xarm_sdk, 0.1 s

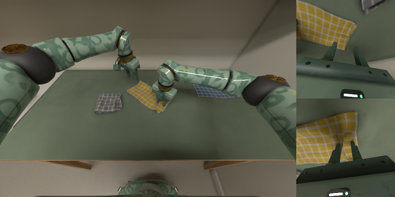R 531 -73 815, 2 4 -100, -59 -80 -4, 29. L 659 90 892, 10 -10 -99, 59 81 -2, 50. Base. Head 0 50. Camera 193 0 1254, 64 0 -77, 0 -100 0
right.set_servo_cartesian([530.6, -73.2, 814.8, -177.7, 0.5, -36.4])
right.set_gripper_position(225)
left.set_servo_cartesian([658.6, 90.1, 892.0, -178.8, 8.0, 144.2])
left.set_gripper_position(384)
base.move(0.0, 0.0, 0.0)
head.move(0.0, 50.1)

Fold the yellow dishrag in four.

right.set_servo_cartesian([533.0, -70.3, 812.2, -177.0, 0.4, -36.4])
right.set_gripper_position(186)
left.set_servo_cartesian([659.1, 90.3, 891.6, -178.8, 8.0, 144.2])
base.move(0.1, 0.1, 0.0)
